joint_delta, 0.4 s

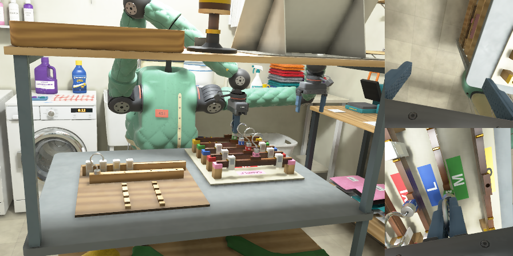R joints 147 -2 -124 110 147 -53 164, 542 204 131, 0 0 -100, -100 3 0, 4. L joints 145 88 -116 119 106 -114 34, 516 565 208, 0 0 -100, 0 -100 0, 110. Torso joints 483. Base. Camera 1830 -345 500, -93 26 -26, 26 97 5

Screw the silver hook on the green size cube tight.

R498500500498503495501537 B500500500
